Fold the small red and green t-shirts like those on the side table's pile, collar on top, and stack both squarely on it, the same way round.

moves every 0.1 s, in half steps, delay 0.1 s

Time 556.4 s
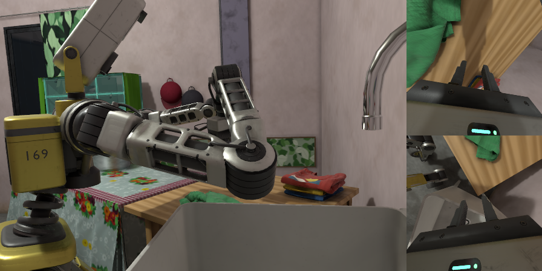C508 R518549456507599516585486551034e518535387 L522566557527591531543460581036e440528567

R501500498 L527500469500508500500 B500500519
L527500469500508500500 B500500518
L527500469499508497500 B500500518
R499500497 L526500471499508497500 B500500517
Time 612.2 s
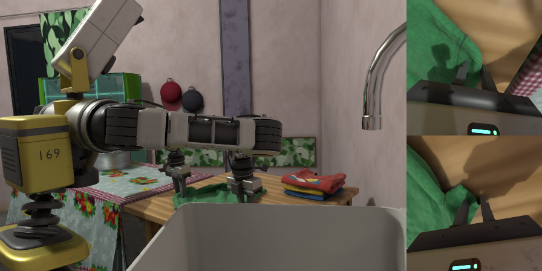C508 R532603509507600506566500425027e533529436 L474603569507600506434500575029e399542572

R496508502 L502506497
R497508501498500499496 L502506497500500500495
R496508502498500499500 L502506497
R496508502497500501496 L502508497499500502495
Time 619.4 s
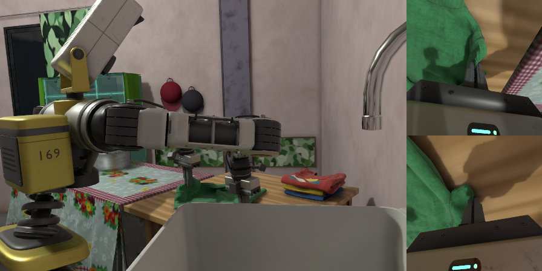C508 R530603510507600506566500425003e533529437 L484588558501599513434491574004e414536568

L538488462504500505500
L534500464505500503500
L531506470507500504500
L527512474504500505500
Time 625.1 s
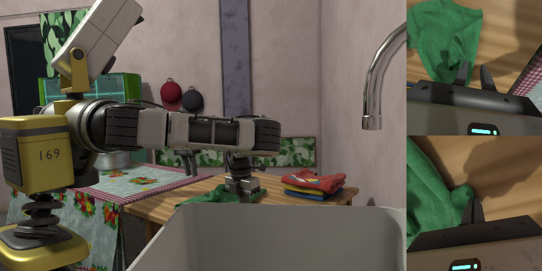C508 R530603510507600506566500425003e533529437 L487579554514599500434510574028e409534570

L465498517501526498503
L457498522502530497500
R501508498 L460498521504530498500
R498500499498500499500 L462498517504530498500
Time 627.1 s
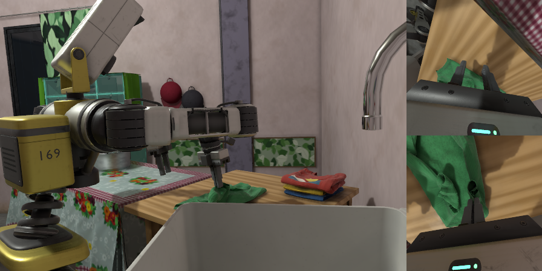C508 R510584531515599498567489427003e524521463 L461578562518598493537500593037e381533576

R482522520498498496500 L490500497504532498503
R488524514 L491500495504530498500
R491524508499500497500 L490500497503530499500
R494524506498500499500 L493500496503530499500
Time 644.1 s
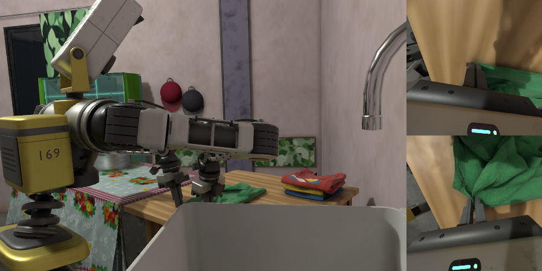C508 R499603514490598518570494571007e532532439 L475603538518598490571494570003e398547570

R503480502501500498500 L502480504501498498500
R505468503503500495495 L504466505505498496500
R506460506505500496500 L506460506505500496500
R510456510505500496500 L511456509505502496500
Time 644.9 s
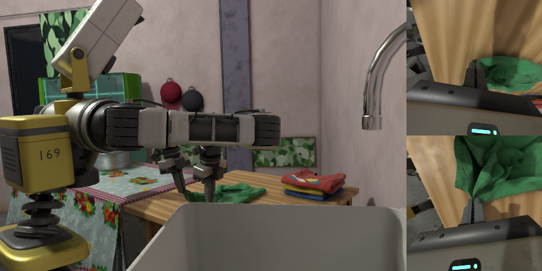C508 R502589517495597523570487570003e533526439 L478589541522597495570488570003e400541572

R535450536506500494500 L536450537506500494500
R542452543507500492500 L542452543507500492500
R546454548508500493500 L548456549507500492500
R553460552508500493500 L552460553507500492500
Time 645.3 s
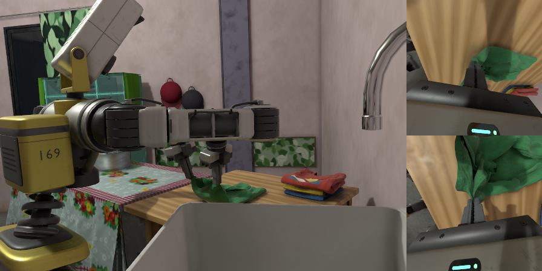C508 R510578525500596527569481570003e533521442 L486578549527596499569481570003e404535572

R556468555507500492500 L558466556507500492500
R557476558507500492500 L558476559508500493500
R557484558509500492500 L560484560509500492500
R558494556509502492500 L560492560508500491500
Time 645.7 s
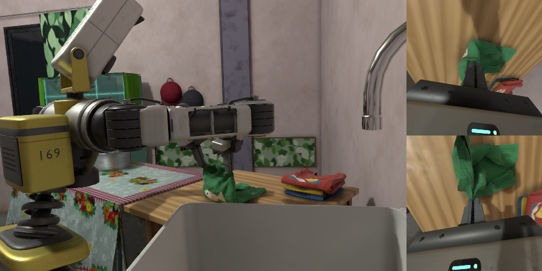C508 R522570536504595531568474569003e531519448 L498570561531595504568475568003e411531570

R558502556507502492500 L557502558508498491500e537488484
R552512553507500492500 L554512554508498493500
R547518550508500493500 L552518551508500493500
R544526544508500493500 L546526545507500492500
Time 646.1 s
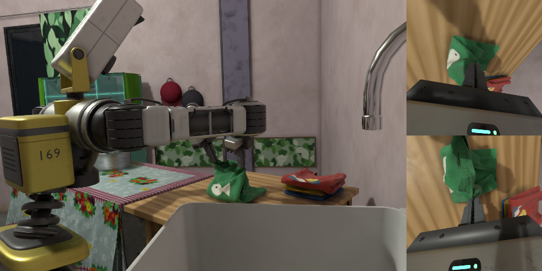C508 R534570549509593536567467567003e528520456 L511570573536593509566468567003e419529566

R540532539507500492500 L539534541508500491500
R532536532507500492500 L534538533507500492500
R526538527507500492500 L528540528507500495500
R520542521506500494500 L520540521506500494500
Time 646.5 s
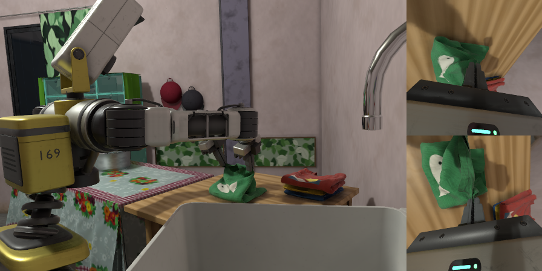C508 R543577557513590541565461565003e524524463 L520577582541590513565461565003e426531561

R516542516506500494500 L516542516506500494500
R512538511506500494500 L512540511506500494500
R509536508505500496500 L509538508506500494500
R504534505505500496500 L506534506
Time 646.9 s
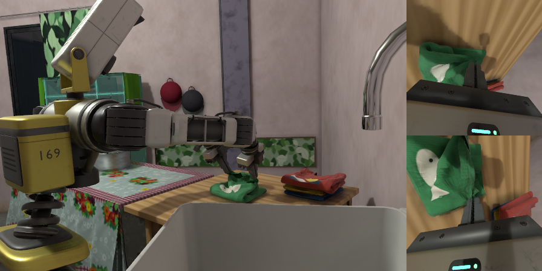C508 R546586561517588544563456564003e521529466 L524586586544588517563456564003e430535557

R501530503 L502530504504498498500
R502518501503500499500 L500518500
L500506500501500498500
hold
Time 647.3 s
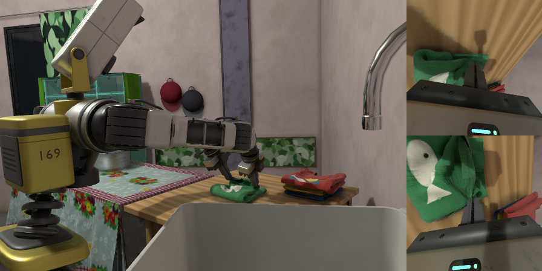C508 R547592561519587546562453563003e520532467 L524592587546587519562453563003e430538556

hold
hold
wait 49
R502500504501500498500 L504500505
R507500508502500497500 L507500508501500498500
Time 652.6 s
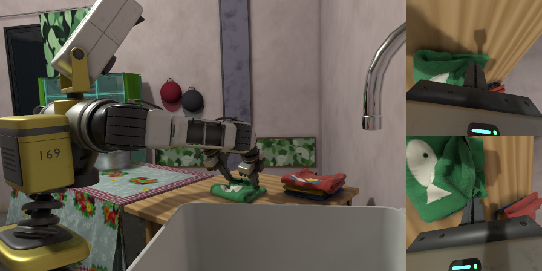C508 R547592561518587547562453562003e520532467 L524592587547586519562453563003e430538556

R508502509 L509498508504500498500
R509502508501500498510 L507500508504500498510
R506500506501500498505 L506500506501500498506
R504500505503500499500 L504500505501500498507
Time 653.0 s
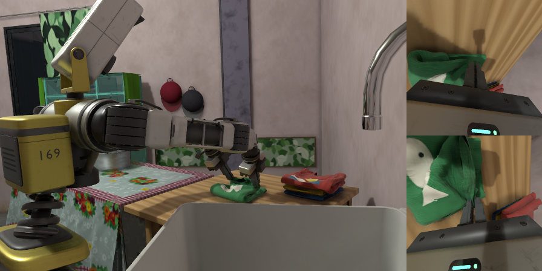C508 R549592563520586547562452562014e519533469 L526592588548586520561451562006e431537554

R503500502503500499506 L505500503
R503500502501500498512 L502502504501500498510
R502500504501500498500 L502500504501500498500
R504500505501500498500 L502502504503500499500
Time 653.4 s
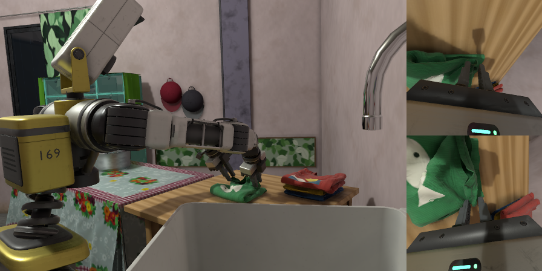C508 R550592564520585548561450561019e518533469 L527592589549585521561450562019e432537554

R508504507502500497500 L506502506504500498500
R510504510505500496500 L510504510505500496500
R513506514505500496500 L514506515506500494500
R514506515505500496500 L517506514506500494500
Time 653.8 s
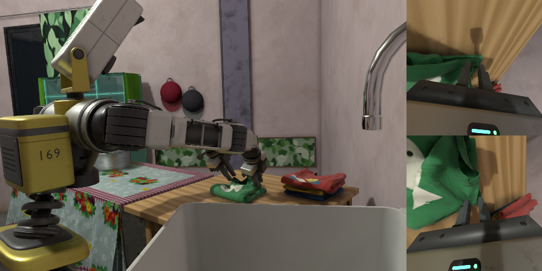C508 R551593565522584550560448561019e517534470 L528592591550583523560447560019e434537552

R516506516506500494500 L518506517506500494500
R516506516506500494500 L516506516506500494500
R512506511505500496500 L510504510506500494500
R507502508505500496500 L507502508506500494500
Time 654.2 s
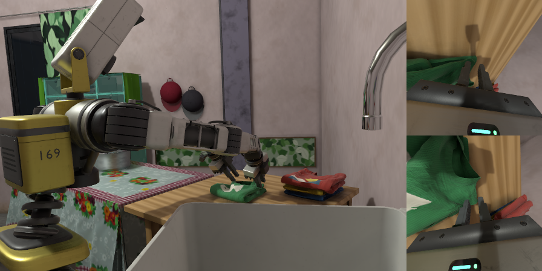C508 R555594569525581553558443559019e514535474 L532594594554580526557442558019e440536544

R504496505 L503498506
R502488501 L502490501
R500478500 L501478498
R498470499 L498470499
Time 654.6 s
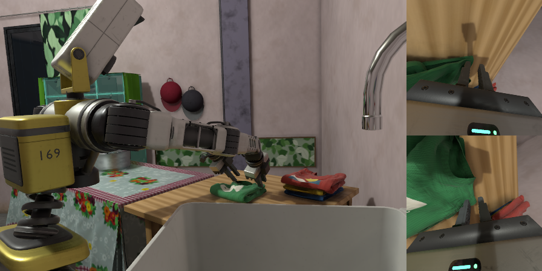C508 R556593570527579555557441557019e514534474 L533592595556578528556439557019e439536547

R498464496 L498462496
R497462494 L496462495
R498476496 L495476497
hold
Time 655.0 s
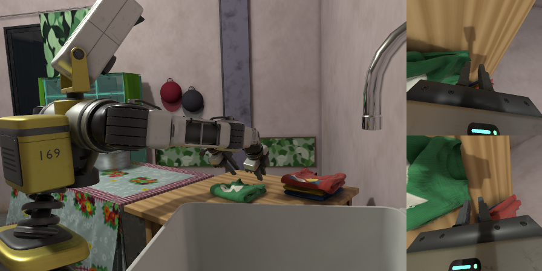C508 R555586569527579555557441557019e517531472 L532586594556578528556439557019e435535552

hold
hold
R499480486499500502500 L498482492500498504506
R496460470496500502500 L496464484499496509513e495474509
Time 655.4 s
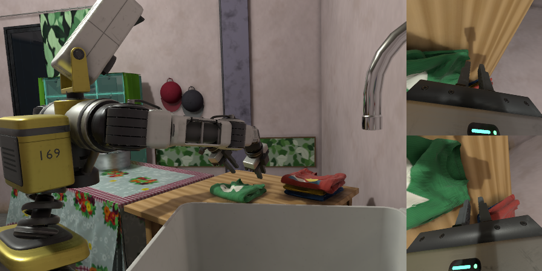C508 R555585569527579555557441557019e517531471 L532585594556578528556439557019e434535553

R497452461495500504500 L493452480499496509500
R494456462495500504500 L492458482498496508506
R492458461495500504500 L491462483498496508500
R491460460495500504500e524468463 L494464483499496509506
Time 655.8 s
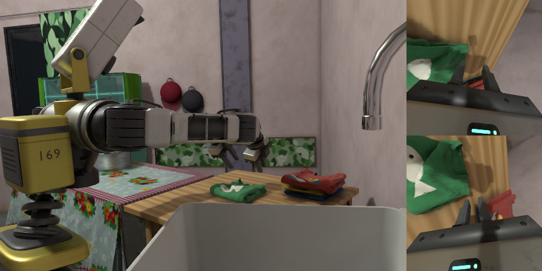C508 R554576562525581552558444559019e524525463 L530576591550581529558443559038e433530555

R490464457496500507500 L495472481498496511500
R488470456494500506500 L495482481499500509506
R488474454493500505500 L496490484506512510500
R485476454493500505500 L496492484513524514506
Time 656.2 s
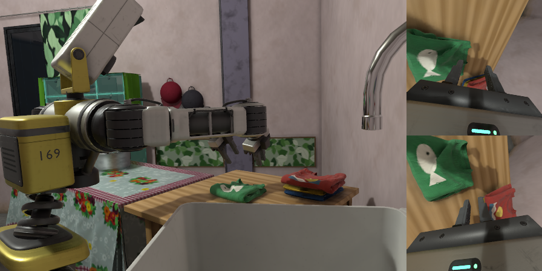C508 R552568552522584550560448561019e529520454 L529570586544585529560448560050e434526555

R484478452493502505500 L497492482514530515500
R482476451492502507500 L497494482515532513506
R481476450492500507500 L497496485515532513500
R480478447490500506500 L498496483514532515506
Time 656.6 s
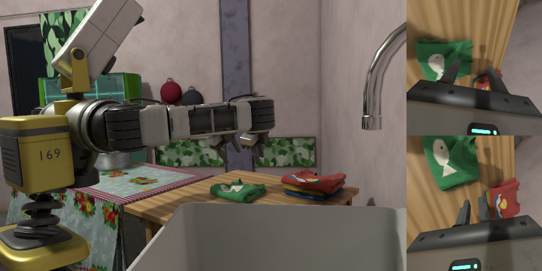C508 R548563542519587545563454563019e531516446 L528568583542586529576449541062e434525555

R478480446491500504500 L498496480514532515500
R476480445493500505500 L497496482515532513506
R476480442492502507500 L497496485515532513500
R474480441490502506500 L500496484515530513506
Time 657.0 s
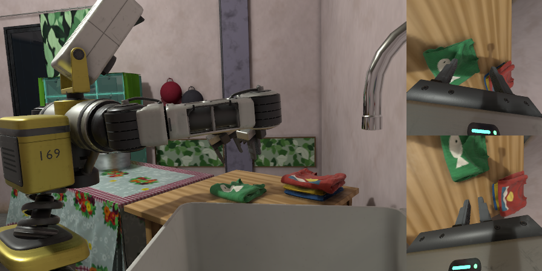C508 R543558530516591539564460565019e533513437 L527568579539587530588455515074e434524555

R474482441490500506500 L501496482514530512500
R472482440492500507500 L499496481513532514506
R471484437492502507500 L498498483514532515500e504484498
R468486435491500504500 L500498484515532513506e504488498
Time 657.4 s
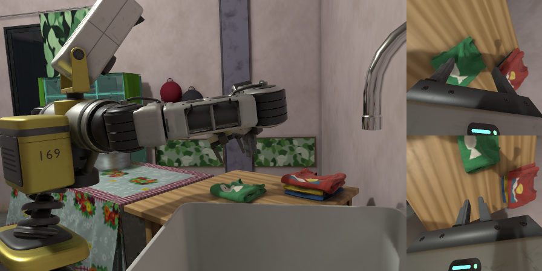C508 R537554517512594533567467567019e534511427 L527567575537588530593464489086e435522554

R466486434491500504500 L500496484515532513500e504490498
R466488434490502506500 L501498482515530513506e503496495
R466490432492502507500 L501498482515530513500e507494495
R462490430492500507500 L500500484514532515506
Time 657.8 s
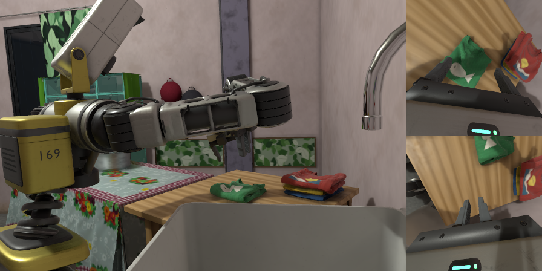C508 R530551503509596527568474568019e533510418 L527566572536588532590477463098e436520554

R461492427490500506500 L502500485514532515500
R461494427490500506500e488492449 L503498483515532513506
R460496426492500507500e485496445 L503498483515530513500
R460498429492502507500 L502500485514528512500
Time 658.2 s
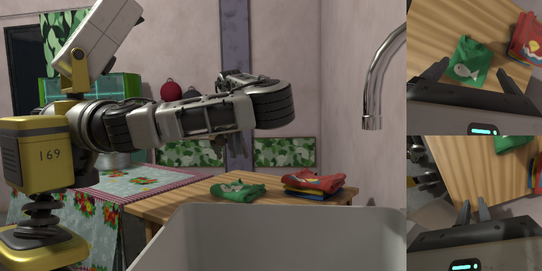C508 R522549487506598521569481570019e531509406 L528566568534588533580492441110e437519552

R475500455 L503500490508518507500
R490500485497500501500
hold
hold
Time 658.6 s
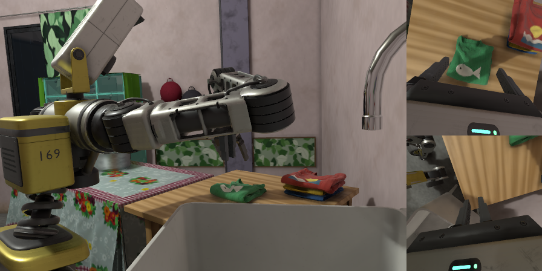C508 R516549477503598517570486570019e529510399 L528566566534588535571500430110e438518551

R518510517503500495503 L501512503500500500496
R537518533508500491504 L501524505500500500491
R543522541509500489500 L503532506
R542522540509502489500 L504528505500500500496
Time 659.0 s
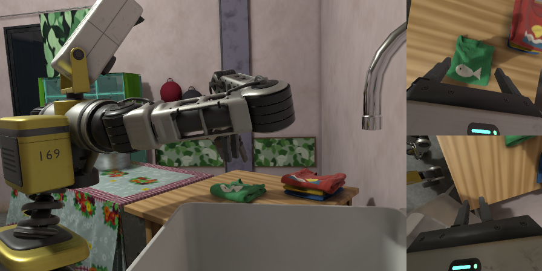C508 R520551481507598519570482569023e530510401 L528568567534588534571500430101e438520551

R540520539509502489500 L504526505
R541520537511500488505 L504526505500500500496
R543522538511500488500 L504526505
R542522540509502489500 L504524505500500500495
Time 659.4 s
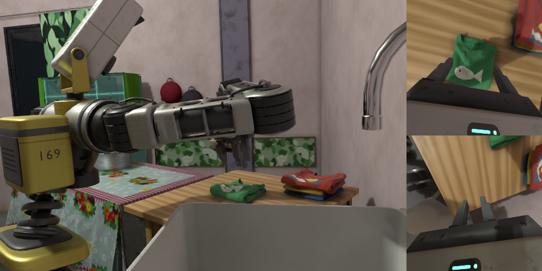C508 R530556490516595527568470567028e531513405 L529575568534588534571500430093e439524550

R540520539509502489500 L502524504
R540520539510500487504e504502516 L502524504500500500496
R540520539510500487500 L503524502
R542520540510502487500 L502522504500500500495
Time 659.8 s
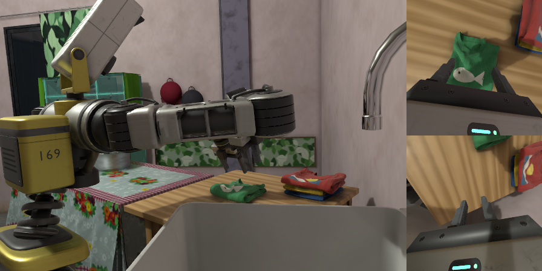C508 R538560498523592532566461565032e532514409 L530580569534588534571500430084e439526549

R541522537509502489500 L502522504
R541520537510500490504 L502522504500500500496
R540522539511500488500 L502522501
R541522537510500487503 L502520501
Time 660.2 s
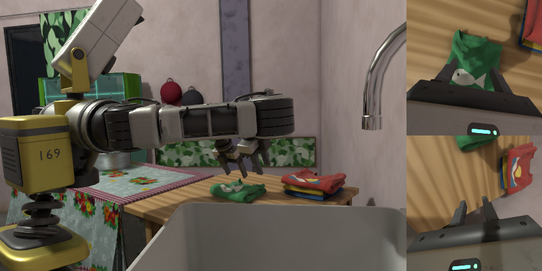C508 R547564506531587538562451561036e533516413 L530585569534588534571500430075e440528547

R540520539509500489500 L502518501
R541520537509502489500 L502518501
R540520539510502487500 L501520503
R540522539510502487504 L501520503
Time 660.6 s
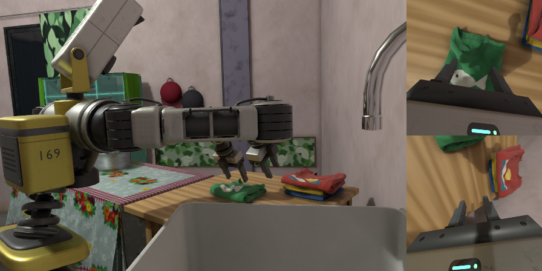C508 R556569515539581544558442557039e534519419 L531589569534588534571500430075e441531545

R541522537510500490500 L502518501
R541522537510500490500e500510528 L500516500
R543520538510502487500 L500516500
R542518540510502487504 L501516503
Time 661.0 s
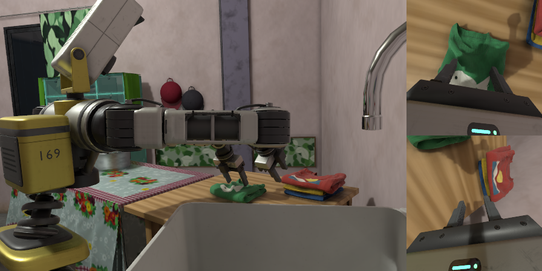C508 R565574523545574549553433552043e534523425 L531593570534588534571500430075e442533544

R540520539509500489500 L502516501
R540520539509500489503 L500516500
R540520539510502487500 L500514500
R537518535509502489500 L501514498
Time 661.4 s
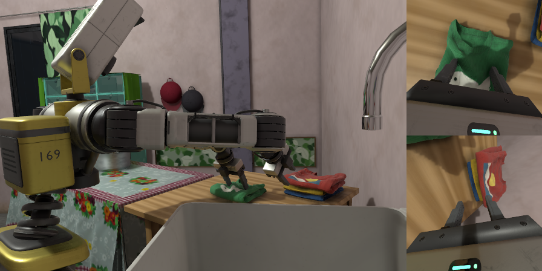C508 R575579533553566554547425546050e533528435 L531597570534588534571500430075e442535542

R522512522506500494500
R508504507
R500500500501500498500 L499500502
hold
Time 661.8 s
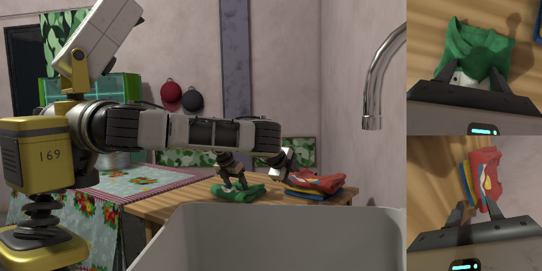C508 R579581537556562556544421544050e533530438 L531598570534588534571500430075e443536541

R500500500
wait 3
L500502500
hold
L501504498
hold
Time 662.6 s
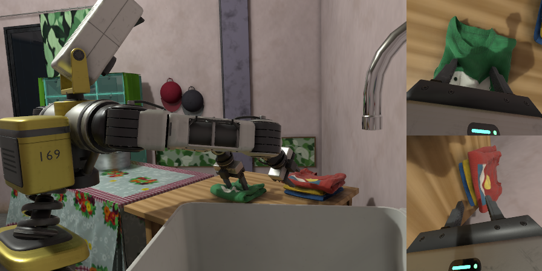C508 R579581537556561556543421543050e533530438 L531598570534588534571500430075e443536541

L500502500
L499502502
L492504509
L483504518
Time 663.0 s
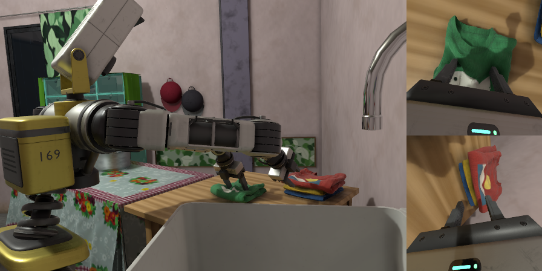C508 R579581537556561556543421543050e533530438 L531599570534588534571500430075e443536541

L477502524
L477502524
L477502524
L477504524
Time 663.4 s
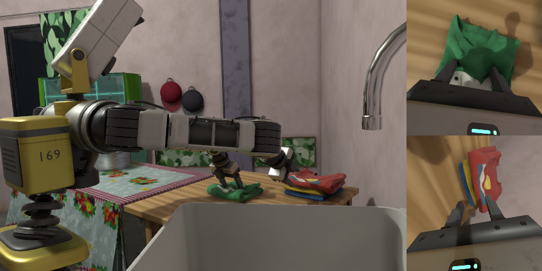C508 R579581537556561556543421543050e533530438 L527599575534588534571500430075e438536547

L477506524
L478506522
L478506522
L477506524
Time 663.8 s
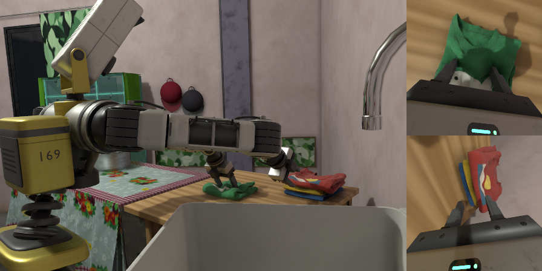C508 R579581536556561556543421543050e533530438 L522600580534588534571500430075e434537553

L477504524
L475504523
L475506523
L477506524
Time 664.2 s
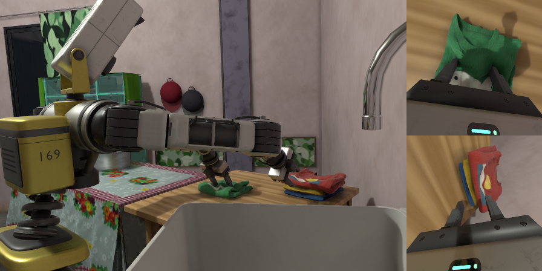C508 R579581536556561556543421543050e533530438 L517600585534588534571500430075e429537557

L477506524
L475506523
L475506523
L477506524
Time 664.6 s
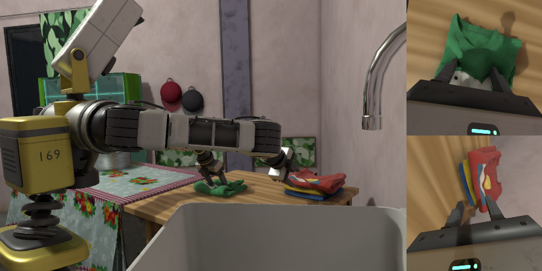C508 R579581536556561556543421543050e533530438 L512600589534587534571500430075e424537561

L476506525
L474506524
L475506523
L477506524
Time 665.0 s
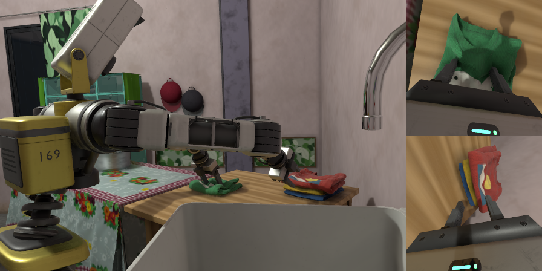C508 R579581536556561556543421543050e533530438 L507600594534588534571500430075e420537564

L477506524
L475506523
L484506516
hold
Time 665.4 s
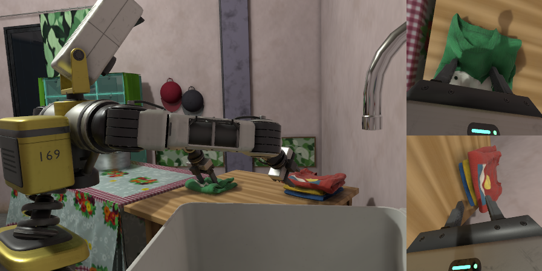C508 R579581536556561556543421543050e533530438 L503600599534588534571500430075e415537567

hold
hold
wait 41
R505498503508510509500 L497488501
R509496505520518518500 L498470499
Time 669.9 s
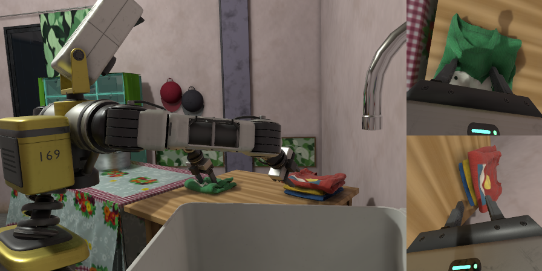C508 R579581537556561556544421542050e533530438 L502600599534588534571500430075e415537567

R509496508522522522500 L501460498
R510496506522522522500 L501458498
R509494508522522522500 L501460498
R509496508523524520500 L501464498
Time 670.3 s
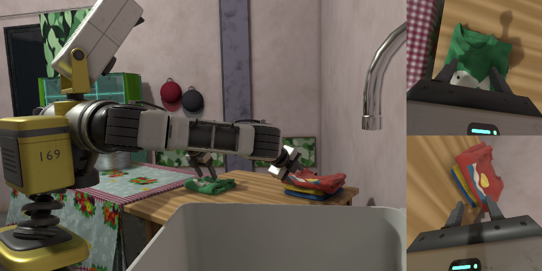C508 R581580538555561557562424521050e532532439 L502592599534588534571500430075e413534569

R508498509521524519500 L502466497
R509498508520522521500 L500470496500500500497
R510496506522522522500 L502472497
R510498506522522522497 L502474497
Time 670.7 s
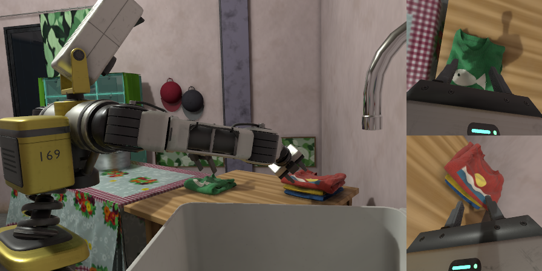C508 R583579540556561557575434497050e531535440 L502584599534588534571500430072e413530570

R508498509521522519500 L503476495503500499500
R508498509521522519500 L501478494503500499496
R509500508522522522500 L503478490
R511500509522522522500 L506476490501500498500
